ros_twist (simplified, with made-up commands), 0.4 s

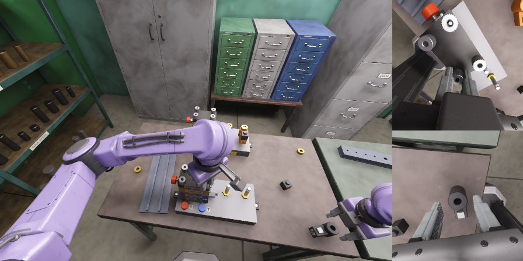R 289 -441 75, 0 0 -100, -98 -20 0, 54. L 344 -7 198, 0 1 -100, 63 -77 0, 19. Base. Camera 129 5 671, 67 5 -74, 8 -100 0

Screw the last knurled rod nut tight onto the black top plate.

right_twist: {linear: {x: 0.000, y: 0.000, z: 0.000}, angular: {x: 0.00, y: 0.00, z: 0.00}}
right_gripper: {position: 0.054}
left_twist: {linear: {x: 0.000, y: -0.002, z: 0.000}, angular: {x: 0.00, y: 0.00, z: -0.16}}
left_gripper: {position: 0.000}
cmd_vel: {linear: {x: 0.000, y: 0.000}, angular: {z: 0.000}}
